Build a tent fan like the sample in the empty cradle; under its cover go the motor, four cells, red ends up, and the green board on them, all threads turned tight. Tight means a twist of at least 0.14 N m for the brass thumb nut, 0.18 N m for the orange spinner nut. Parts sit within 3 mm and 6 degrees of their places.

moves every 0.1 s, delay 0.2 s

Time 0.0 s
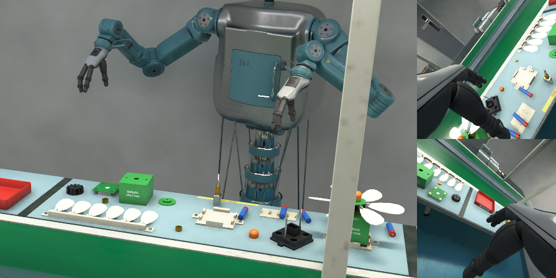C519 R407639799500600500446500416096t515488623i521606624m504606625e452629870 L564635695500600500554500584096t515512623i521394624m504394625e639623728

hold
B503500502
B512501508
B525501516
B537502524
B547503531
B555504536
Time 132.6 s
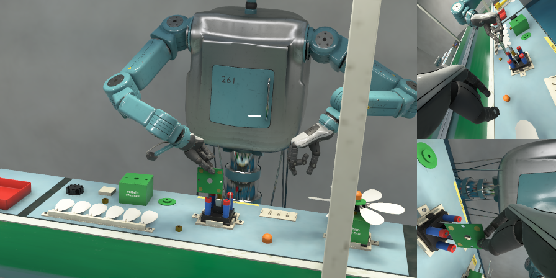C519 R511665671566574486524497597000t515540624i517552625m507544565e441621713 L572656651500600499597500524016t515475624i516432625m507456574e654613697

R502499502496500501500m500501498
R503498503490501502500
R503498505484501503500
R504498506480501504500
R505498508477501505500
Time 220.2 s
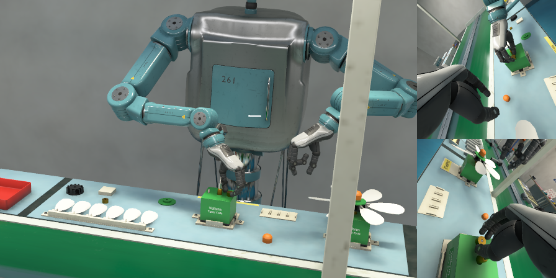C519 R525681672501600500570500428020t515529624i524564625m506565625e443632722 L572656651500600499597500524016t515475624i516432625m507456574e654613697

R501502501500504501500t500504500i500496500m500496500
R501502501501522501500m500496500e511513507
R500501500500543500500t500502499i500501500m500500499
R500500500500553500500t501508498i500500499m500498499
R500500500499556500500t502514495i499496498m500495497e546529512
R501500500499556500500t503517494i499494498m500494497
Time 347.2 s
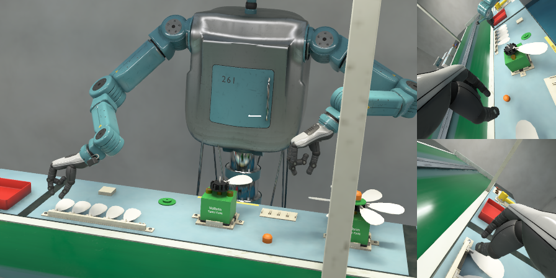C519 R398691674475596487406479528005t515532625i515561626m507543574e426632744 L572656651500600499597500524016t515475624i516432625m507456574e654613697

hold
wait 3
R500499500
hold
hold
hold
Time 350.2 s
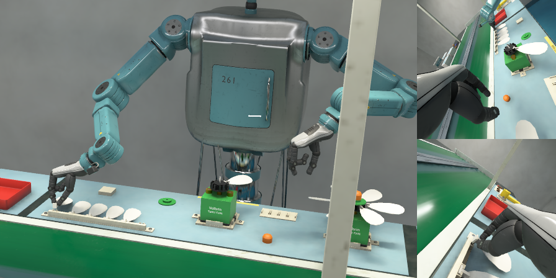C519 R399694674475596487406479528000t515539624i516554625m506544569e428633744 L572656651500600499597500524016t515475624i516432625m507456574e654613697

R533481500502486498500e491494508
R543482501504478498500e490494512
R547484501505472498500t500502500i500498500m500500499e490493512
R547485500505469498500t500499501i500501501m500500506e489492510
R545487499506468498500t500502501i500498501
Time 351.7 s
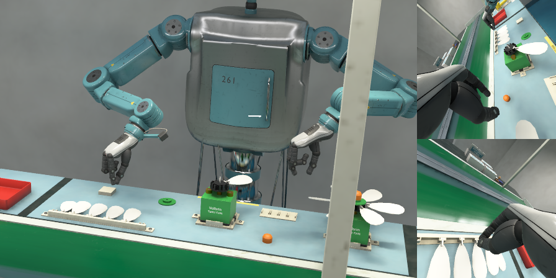C519 R441677672492599488421487440000t515541624i517552626m506544568e419626751 L572656651500600499597500524016t515475624i516432625m507456574e654613697

hold
Ri500497499
Rt500504499
R494501500499503500500t500502499i500499499m500500501
R485503499499507500500t501496500i500504500m500500503
R476506498498515500500t500492500i499508500m500500505
R471507497496524499500t500492500i499509500m500500505
R470508498495529500500i499506500
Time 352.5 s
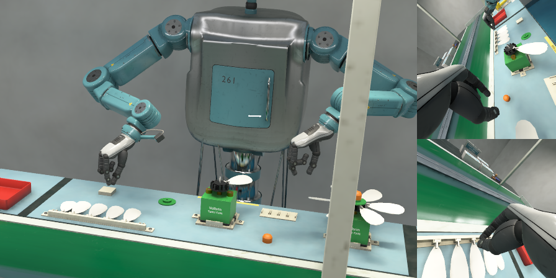C519 R435678672491599487415486449000t515538624i516556626m506544571e419626751 L572656651500600499597500524016t515475624i516432625m507456574e654613697

R471509498494531501500
R471510498494531502500e514511486
R472511497495531502500
R473513497496528502500
R475516498496524502500
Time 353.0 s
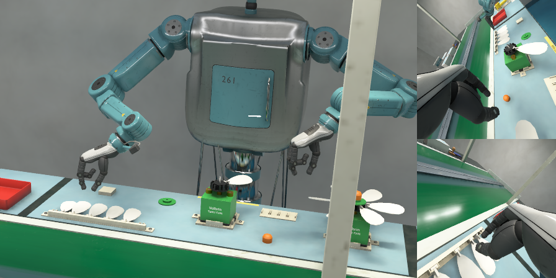C519 R419683671482597485402482502005t515532624i516561626m506544574e426632745 L572656651500600499597500524016t515475624i516432625m507456574e654613697

R481517498497517502500
R490518499499509501500
R497513500
R499506500500500501500
R500501500
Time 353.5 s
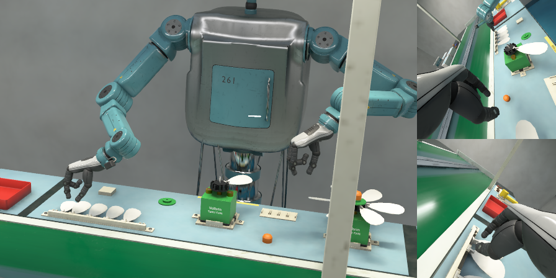C519 R411692671476596487406480528005t515532624i516561626m506544574e432636740 L572656651500600499597500524016t515475624i516432625m507456574e654613697

hold
hold
R500510500t500503500i500498500
R501519500i500497499m500500499
R501523500t500501500i500498500m499500500
R500520500499501500500t500501500i500498500
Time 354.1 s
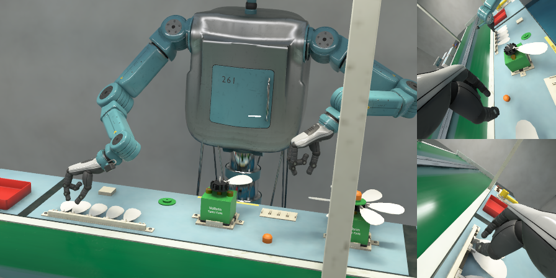C519 R411695671475596487406480528003t515534624i516560626m506544574e434637740 L572656651500600499597500524016t515475624i516432625m507456574e654613697

R500512500t501504499i501495499m500500498
Rt500501500i500499500m501500500
Ri500502500
R500500500m500500501
hold
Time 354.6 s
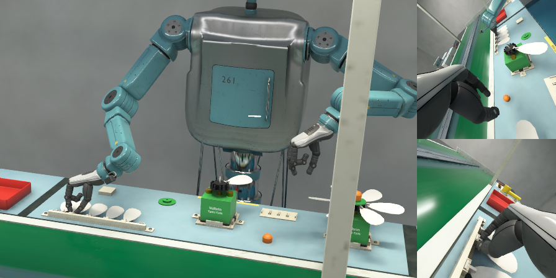C519 R411701671475596487406480529000t515536624i516557625m506544573e436639739 L572656651500600499597500524016t515475624i516432625m507456574e654613697

hold
R499501500
hold
hold
hold
Rt500504500i500497500
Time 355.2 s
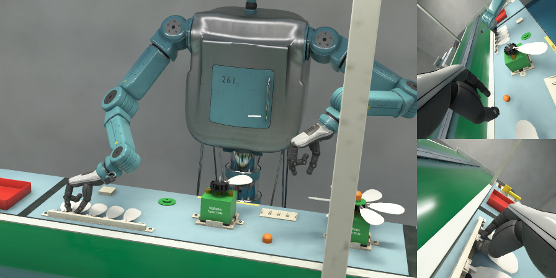C519 R411702671475596487406480529001t515535624i516559625m506544574e436639739 L572656651500600499597500524016t515475624i516432625m507456574e654613697

hold
Rt500503500i500497500
Rt500499500i500497500
Ri500496500
hold
Rt501506499i500497499
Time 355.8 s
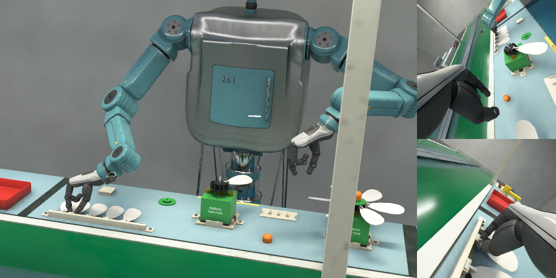C519 R411701671475596487406480529000t514536625i516555626m506544574e436639739 L572656651500600499597500524016t515475624i516432625m507456574e654613697

Rt501509498i501495498m500500497
hold
R500499500t501507498i501494498m500500497
Rm500500497
R500498500m500500497
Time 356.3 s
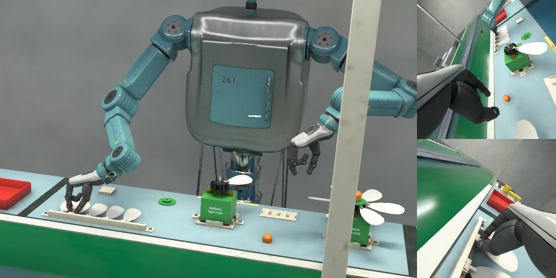C519 R411701671475596487406480529000t515539624i516554625m506544572e436639739 L572656651500600499597500524016t515475624i516432625m507456574e654613697

R500495500m500500497
R500492500e495495499
R500488500m500500497
R499484500
R503481500
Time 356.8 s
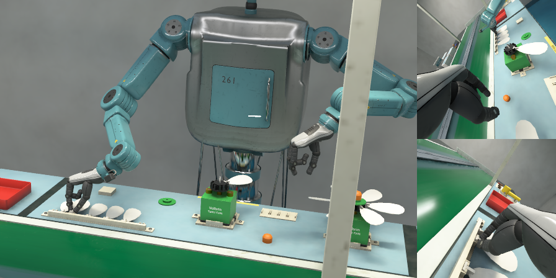C519 R411699671475596487406480529000t515539624i516554625m506544568e434637739 L572656651500600499597500524016t515475624i516432625m507456574e654613697

R509480500501499500500
R520480500501494499500
R531481501502485498500
R539482502504476498500
R542483501505471498500e487493509
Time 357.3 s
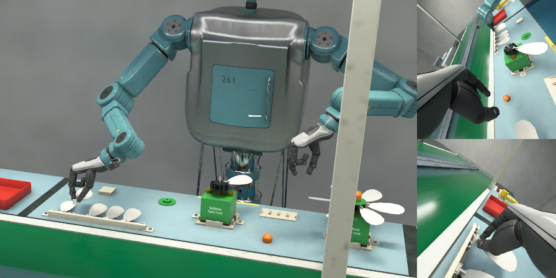C519 R417689671477596486405481523000t515539624i516554625m506544566e432636742 L572656651500600499597500524016t515475624i516432625m507456574e654613697

R541485501506469498500e487491506
R539487500506469498500e488490505
R537487500506469498500
R535488500506469499500
R534489500505469500500
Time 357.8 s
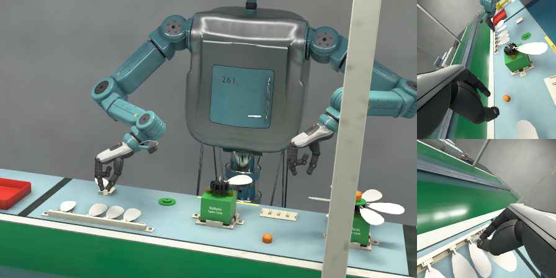C519 R438681670488598486406484470000t515539624i516554625m506544566e426632745 L572656651500600499597500524016t515475624i516432625m507456574e654613697

R534490500505468500500
R533490500506468501500
R532490500506469502500e493488494
R533490500505469502500
R533490500504469503500
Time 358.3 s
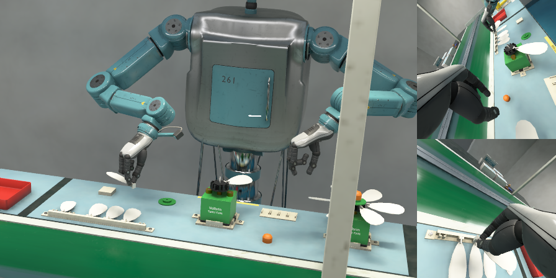C519 R456675670494599491438490422000t515539624i516554625m506544566e422627745 L572656651500600499597500524016t515475624i516432625m507456574e654613697

R533491501504469503500
R534491500504468504500
R535491500503468504500
R536491501503469504500e503491482
R537490501502469505500
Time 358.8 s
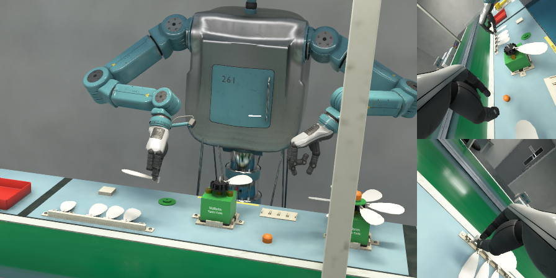C519 R476670669491599495497495400000t515539624i516554625m506544566e421623740 L572656651500600499597500524016t515475624i516432625m507456574e654613697

R538490501501469505500
R541490501501468505500
R544491501501468505500
R545491501500471505500
R543493502499476504500
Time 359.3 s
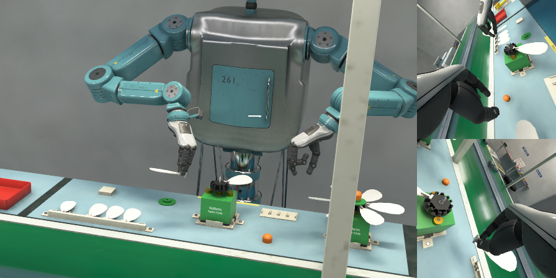C519 R494665669485599492547499412000t515539624i516554625m506544566e426620727 L572656651500600499597500524016t515475624i516432625m507456574e654613697

R537497502499483503500e521498478
R526503501500491501500e517501485
R515509500500497500500e511505494
R506515500
R501514500
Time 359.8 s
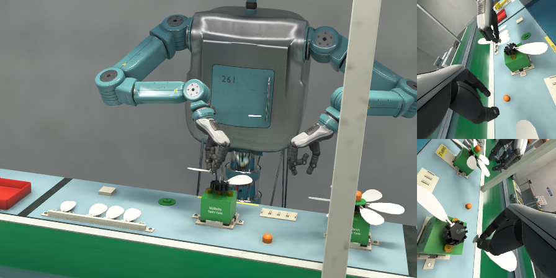C519 R513664668483598486572503431000t515539624i516554625m506544566e435620717 L572656651500600499597500524016t515475624i516432625m507456574e654613697

R500508500
hold
hold
R499500500501506501500
R499500501502511502500
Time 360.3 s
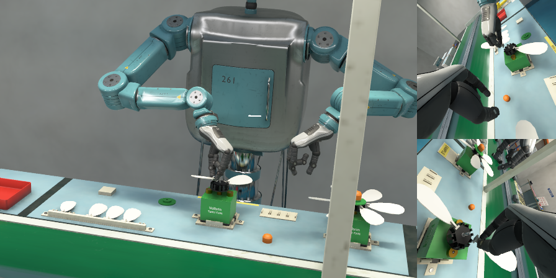C519 R514668668483598486572502431000t515539624i516554625m506544566e436622718 L572656651500600499597500524016t515475624i516432625m507456574e654613697

R499500501503513502500
R499500500502511502500
R499500500501507502500
hold
hold
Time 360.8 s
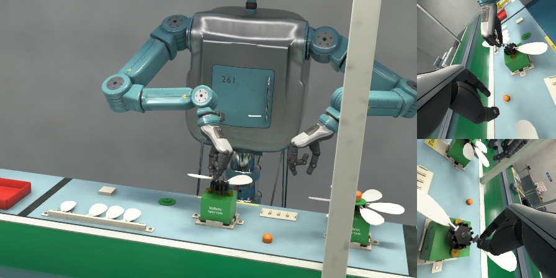C519 R513668669479597493559507420000t515539624i516554625m506544566e440624716 L572656651500600499597500524016t515475624i516432625m507456574e654613697

hold
R501504500
R501507500501500501500
R500507500
R500504500
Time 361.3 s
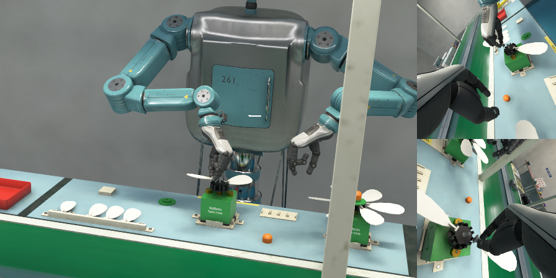C519 R513670669478597494558508419000t515539624i516554625m506544566e441625716 L572656651500600499597500524016t515475624i516432625m507456574e654613697

R501503500
R502502500500500499500
R501501500500499497500
R499501500500499494500
R497502500499498489500
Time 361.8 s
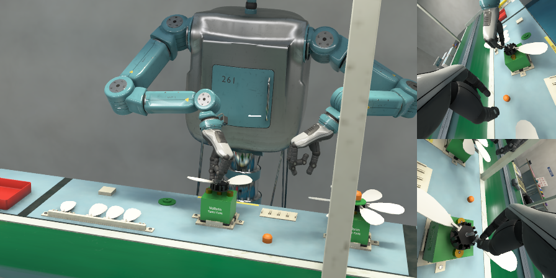C519 R514671669479598494559508419000t515539624i516554625m506544566e441625717 L572656651500600499597500524016t515475624i516432625m507456574e654613697

R495503501498497486500
R494504501498497485500
R495505500498498485500
R496506500499499487500
R497506500500499490500
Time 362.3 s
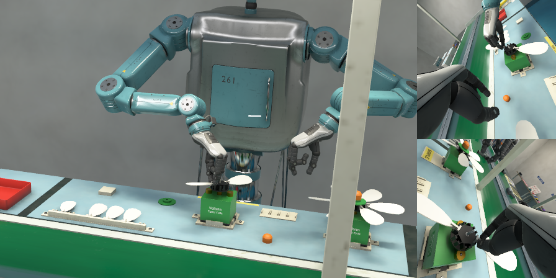C519 R512673669502599490562491422000t515539624i516554625m506544566e432627727 L572656651500600499597500524016t515475624i516432625m507456574e654613697

R497506500501499494500
R498505499502500496500e496497501
hold
R500502500501500499500
hold
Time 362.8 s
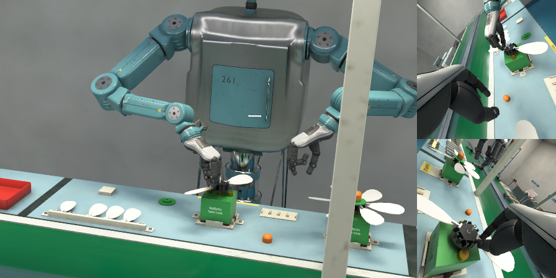C519 R512675669514599491561485422000t515539624i516554625m506544566e428626731 L572656651500600499597500524016t515475624i516432625m507456574e654613697

R500500500
hold
Rt501503499i501497499
Rt499500500i500500501
Rt500499500i500501500
Rt500498500i500501499
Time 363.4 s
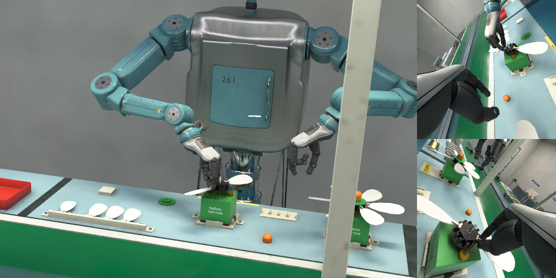C519 R511675669514599491561485422000t515539624i516555626m506544566e428626731 L572656651500600499597500524016t515475624i516432625m507456574e654613697

Rt501497500i500502499
Rt500497500i499503500
Rt500496500i499505500
hold
Rm500500502
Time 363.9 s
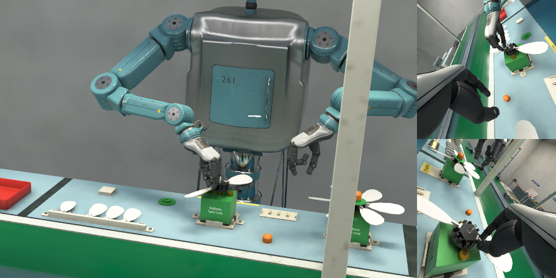C519 R512675669514599491561485422000t514535624i516557625m506544566e428626731 L572656651500600499597500524016t515475624i516432625m507456574e654613697

Rt501499500m500501503
Rm500500504
Rm500501504
Rm500500502
Rm500500502
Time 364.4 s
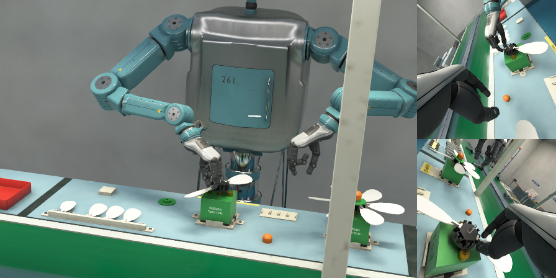C519 R512675669514599491561485422004t515533624i516561625m506544569e428626731 L572656651500600499597500524016t515475624i516432625m507456574e654613697

R500495500m500500502
R500487500
R497482500m500500502
R492483500
R481489500501504500500
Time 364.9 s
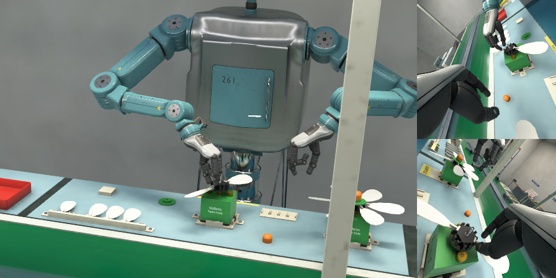C519 R511671669514599491561485422004t515533624i516561625m507544572e427624730 L572656651500600499597500524016t515475624i516432625m507456574e654613697

R468495500502510499500m500499501
R457501500503518498500
R450505500504525498500
R447507500505530497500
R449507500504532496500e486496529
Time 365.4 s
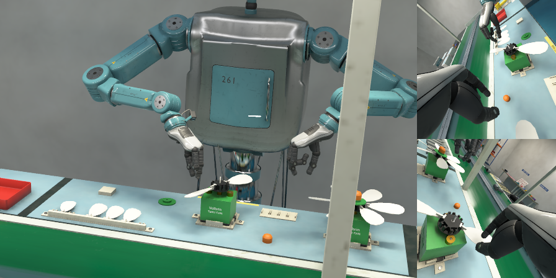C519 R494669670514599492540487409004t515533624i516561625m507543574e419621741 L572656651500600499597500524016t515475624i516432625m507456574e654613697

R452507500504532496500
R454507500503532496500
R456508500503533495500
R457508501502533495500
R458508501501533494500
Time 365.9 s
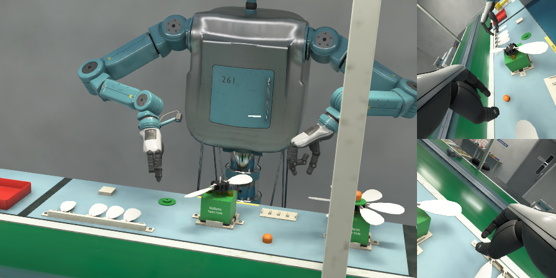C519 R468673671518598489482492402004t515533624i516561625m507543574e415620754 L572656651500600499597500524016t515475624i516432625m507456574e654613697

R458508500501533494500
R459508500500533494500
R459509501499532495500e500501507
R458509501499532495500e500501505
R457509501498533495500e502503504
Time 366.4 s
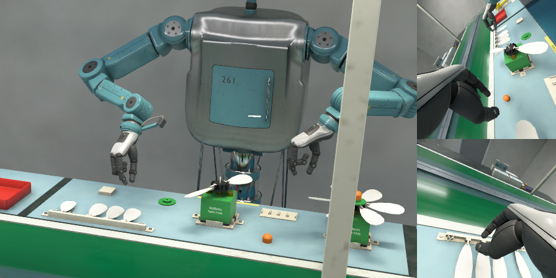C519 R447677672519596478430498429004t515533624i516561625m507543574e414621761 L572656651500600499597500524016t515475624i516432625m507456574e654613697

R456511501497533495500
R455512501496532495500
R452513501496532496500
R450514501496531497500
R452515500496526498500
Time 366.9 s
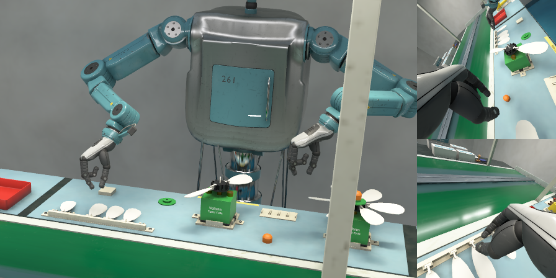C519 R422682673511593464402503480004t515533624i516561625m507543574e416623763 L572656651500600499597500524016t515475624i516432625m507456574e654613697

R459515500497518499500e502503497
R471515500498510499500
R484515500
R494513500
hold
